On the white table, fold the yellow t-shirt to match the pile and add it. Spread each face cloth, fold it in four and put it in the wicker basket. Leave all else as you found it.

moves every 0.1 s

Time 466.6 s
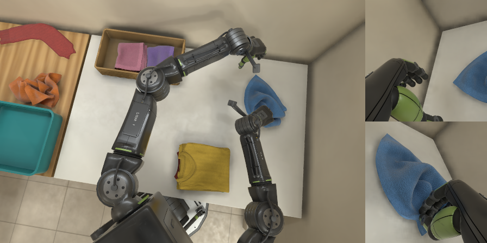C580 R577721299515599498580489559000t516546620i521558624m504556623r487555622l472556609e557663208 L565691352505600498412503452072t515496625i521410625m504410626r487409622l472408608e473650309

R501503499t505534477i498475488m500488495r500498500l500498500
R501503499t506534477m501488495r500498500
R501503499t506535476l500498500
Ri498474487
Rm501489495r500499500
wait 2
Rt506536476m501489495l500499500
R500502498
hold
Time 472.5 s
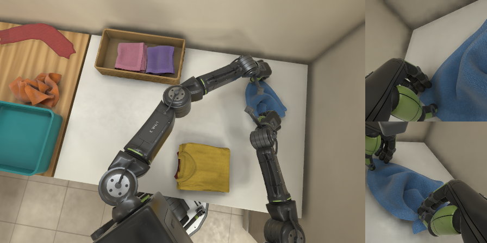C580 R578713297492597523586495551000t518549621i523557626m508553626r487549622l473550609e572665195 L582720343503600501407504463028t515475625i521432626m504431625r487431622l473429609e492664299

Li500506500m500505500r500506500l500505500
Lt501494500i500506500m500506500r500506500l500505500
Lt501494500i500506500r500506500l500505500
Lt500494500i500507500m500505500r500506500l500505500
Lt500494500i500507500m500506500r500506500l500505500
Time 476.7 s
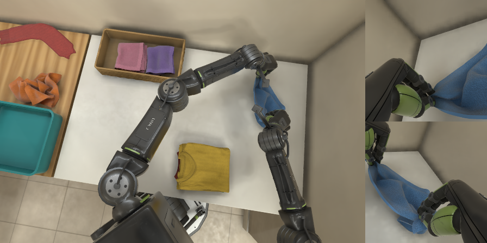C580 R580698293492597523586495551000t518549621i523557626m508553626r487549622l473550609e577653192 L581703343505600497407503463000t515464625i522449626m504450625r487453622l473451609e488657303

R504472489501497500500 L496467493498500499500
R505473488501497500500 L495467492498500498500
R506473488500497500500 L495469490498499498500
R506473488500497500500 L495468490498499499500
R505473488 L495468489498500499500
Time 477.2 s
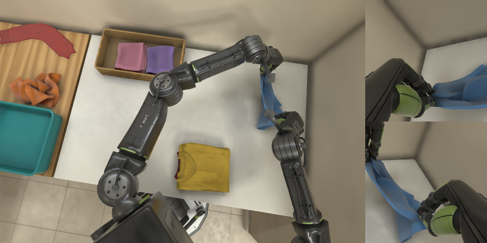C580 R583683288492597524583494556000t518549621i523557626m508553626r487549622l473550609e582647186 L579687339508600494408505462000t515464625i522449626m504450625r487453622l473451609e483651306

R505474487500498499500 L495469489498500499500e494486503
R506473488500497499500 L495470488498499499500
R506474488e505487490 L494469488499499498500
R506474487501498500500e505486491 L494470487499500498500
R505473487501497500500e505487490 L494470486498500499500
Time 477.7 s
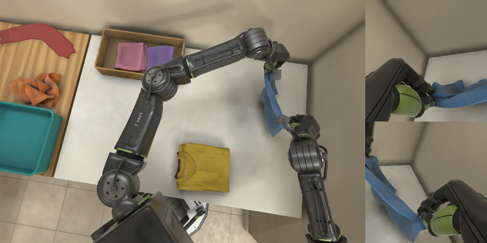C580 R586671283492597523581493558000t518549621i523557626m508553626r487549622l473550609e585641181 L577673333510599491408506461000t515464625i522449626m504450625r487453622l473451609e478645308

R506473487500497499500 L494469485499499498500
R506474487500498499500e503493493 L494471484499499498500
R506475487500498499500 L493472484499499498500
R506475487500497499500 L494471484
R506474486 L494472483499500498500
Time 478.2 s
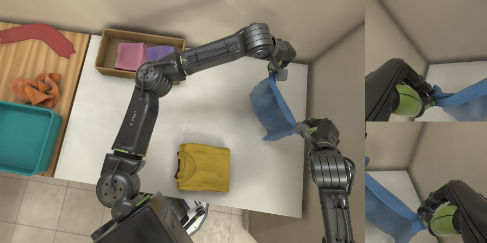C580 R590656276493597523577491563000t518549621i523557626m508553626r487549622l473550609e588636176 L573656325514598490409509459000t515464625i522449626m504450625r487453622l473451609e475640309

R506474485500498499500 L494472482499499498500
R505475486500497499500 L493473482499499498500
R505475486501497499500 L493473482499500498500
R505475485501498499500 L493473482499500498500
R505474485501498498500 L493474481500500498500e497488499
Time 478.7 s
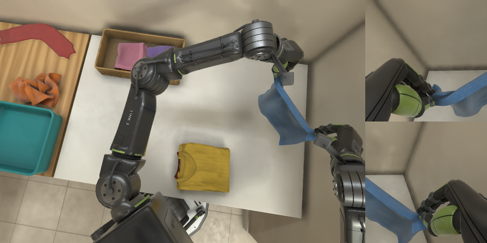C580 R593643269493597524575489566000t519549621i523557626m508553626r487549622l473550609e589630170 L570642316518598488410512458000t515463625i522449626m504450625r487453622l473451609e473635309

R504475485501498498500 L493476480500500498500e497488499
R503478486501498498500 L493477481500500498500
R503479487501498498500 L494479483500500498500m501514492
R503483488501498498500 L494482484500500498500
R503485490501498498500 L495486486500499498500
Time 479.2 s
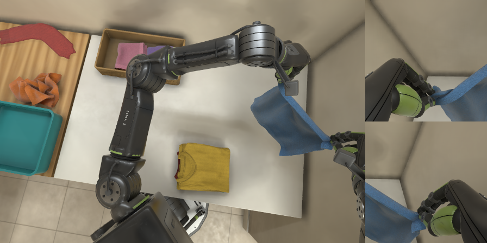C580 R595633263496597525572485568000t519549621i523557626m508553626r487549622l473550609e589626166 L567632308522597488410515458000t515463625i522449626m504450625r487453622l473451609e471630309

R502487491 L496488489
R501490493501499499500 L497490491500500499500
R500493494e501496494 L497492493
R500496496 L498495495
hold
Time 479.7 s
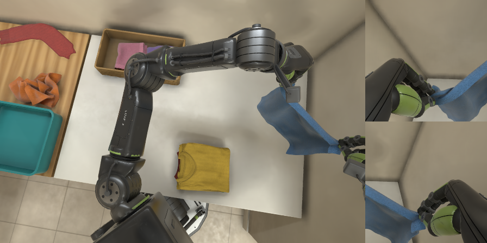C580 R596628260498596527570483569000t519549621i523557626m508553626r487549622l473550609e590624163 L566627303524596488411517457000t515463625i522449626m504450625r487453622l473451609e470628309

R500499499
hold
hold
hold
hold
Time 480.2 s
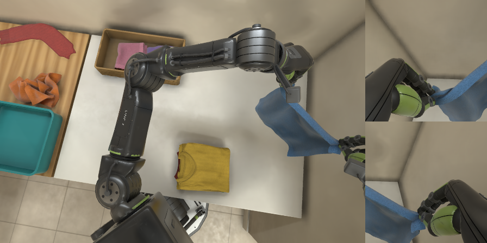C580 R596628260497596527570483569000t519549621i523557626m508553626r487549622l473550609e590624163 L566627303524596488411517457000t515463625i522449626m504450625r487453622l473451609e470628309

hold
hold
hold
B499500501
B496502507
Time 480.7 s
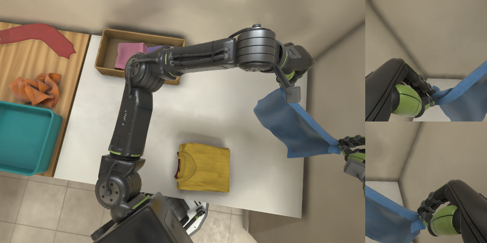C580 R596628260497596527570483569000t519549621i523557626m508553626r487549622l473550609e590624163 L565627303524596488411517457000t515463625i522449626m504450625r487453622l473451609e470628309

B491506518
L497498499500500499500 B484510530
B477513541
B472516551
B467518559
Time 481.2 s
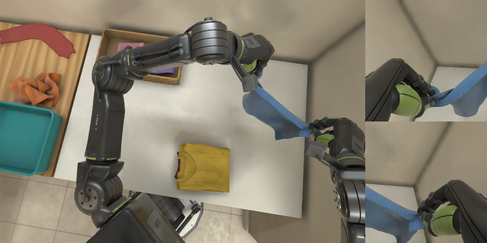C580 R579628271494596526563483576000t519549621i523558626m508553626r487549622l473550609e580624176 L544627310525596491416517449000t515463625i522449626m504450625r487453622l473451609e443628306

B463520566
B460521572
B458522576
B456522578
B456523579
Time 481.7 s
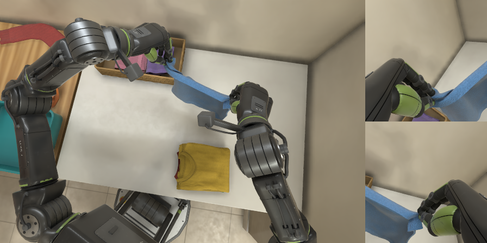C580 R523628291487596523538483591000t519549621i523558626m508552625r487549622l473550609e554624199 L478627320527596498434517427000t514463625i522449626m504449626r487453622l473451609e388628288

B456523579
B458522576
B461520571
Rt503536474 B465519565
B468517557
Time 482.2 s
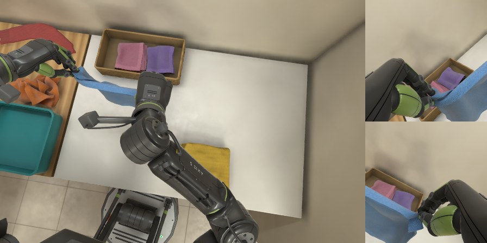C580 R467628295482596519512483598000t519549621i523558626m508552625r487549622l473550609e523624215 L416627310527596506457517411000t514463625i522449626m504449626r487453622l473451609e338628255

B473515548
B479512539
B485509528
B491505516
Lm501516491
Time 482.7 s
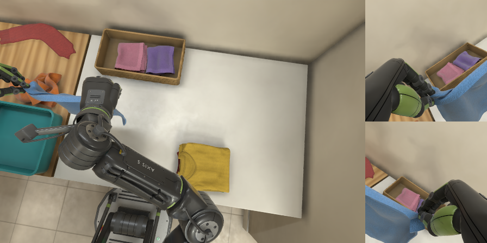C580 R440628291479596517499483598000t520549621i523558626m508552625r487549622l473550609e506624219 L388627299526596509469517407000t513463624i522449626m504448626r487453622l473451609e319628235

hold
hold
hold
hold
hold
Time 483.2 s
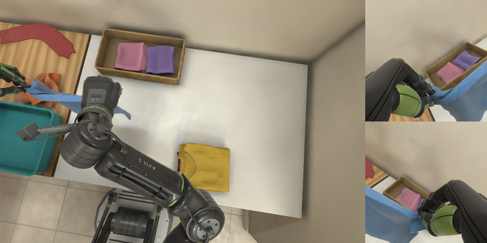C580 R441628291479596517499483599000t520548621i523558626m508552625r487549622l473550609e506624219 L389627300525596509469517407000t513463624i522449626m504449626r487453622l473451609e318628235

hold
hold
hold
hold
hold
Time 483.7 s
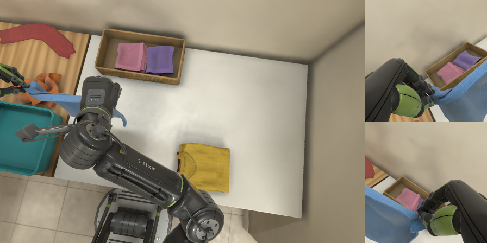C580 R441628291479596517499483599000t520548621i523558626m508552625r487549622l473550609e506624219 L389627300525596509469517407000t513463624i522449626m504449626r487453622l473451609e318628235

hold
hold
hold
hold
hold
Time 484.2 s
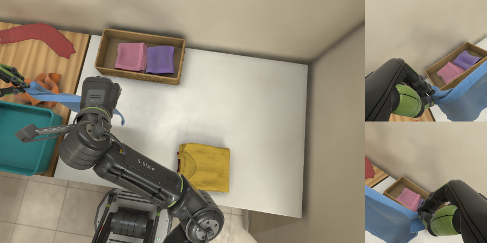C580 R441628291479596517499483599000t520548621i523558626m508552625r487549622l473550609e506624219 L389627300525596509469517407000t513463624i522449626m504449626r487453622l473451609e318628235

hold
hold
hold
hold
hold
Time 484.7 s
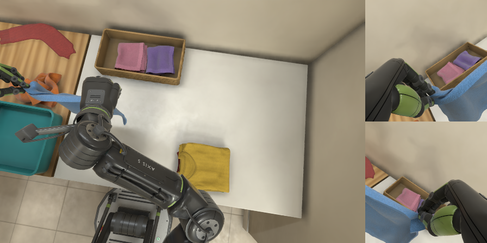C580 R441628291479596517499483599000t520548621i523558626m508552625r487549622l473550609e506624219 L389627300525596509469517407000t513463624i522449626m504449626r487453622l473451609e318628235

hold
hold
hold
hold
hold
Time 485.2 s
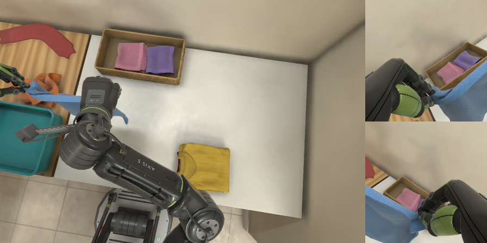C580 R441628291479596517499483599000t520548621i523558626m508552625r487549622l473550609e506624219 L389627300525596509469517407000t513463624i522449626m504449626r487453622l473451609e318628235

hold
hold
hold
hold
hold
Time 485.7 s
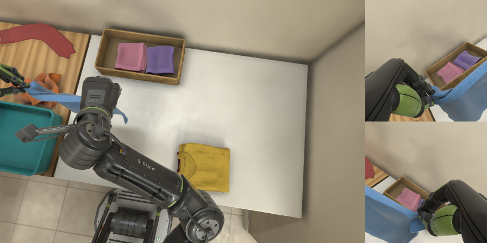C580 R441628291479596517499483599000t520548621i523558626m508552625r487549622l473550609e506624219 L389627300525596509469517407000t513463624i522449626m504449626r487453622l473451609e318628235

hold
hold
hold
hold
hold
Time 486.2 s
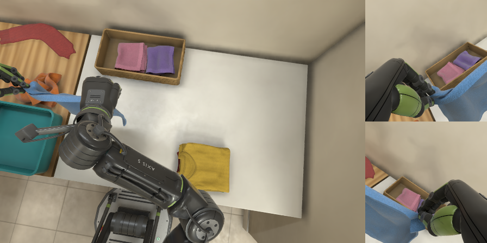C580 R441628291479596517499483599000t520548621i523558626m508552625r487549622l473550609e506624219 L389627300525596509469517407000t513463624i522449626m504449626r487453622l473451609e318628235

hold
hold
hold
hold
hold
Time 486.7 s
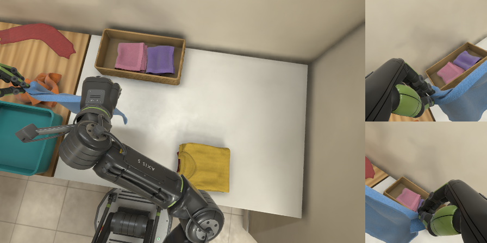C580 R441628291479596517499483599000t520548621i523558626m508552625r487549622l473550609e506624219 L389627300525596509469517407000t513463624i522449626m504449626r487453622l473451609e318628235

hold
hold
hold
hold
hold
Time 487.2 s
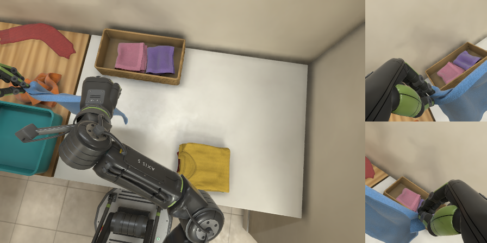C580 R441628291479596517499483599000t520548621i523558626m508552625r487549622l473550609e506624219 L389627300525596509469517407000t513463624i522449626m504449626r487453622l473451609e318628235

hold
hold
hold
hold
hold
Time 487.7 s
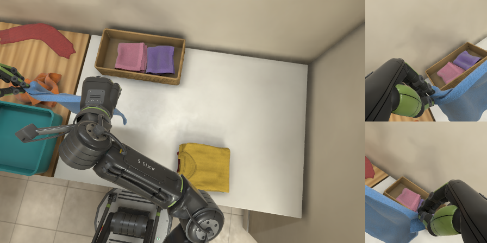C580 R441628291479596517499483599000t520548621i523558626m508552625r487549622l473550609e506624219 L389627300525596509469517407000t513463624i522449626m504449626r487453622l473451609e318628235

hold
R502499500 L502499500
R504499502 L504499502
R505500503 L505500503
R506501504501500500500 L506501504501500500500
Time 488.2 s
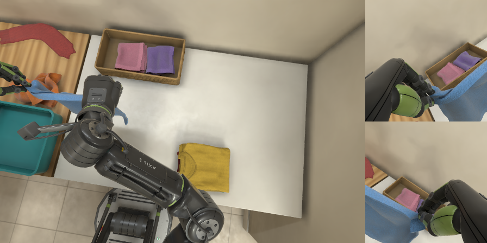C580 R442628292479596517499483599000t520548621i523558626m508552625r487549622l473550609e506624219 L390627301525596509469517407000t513463624i522449626m504449626r487453622l473451609e319628236

R507501505 L506501505
R508501506 L507501506
R509502507501500500500 L508501507501501500500
R509503507 L509502508
R510503509 L510503510
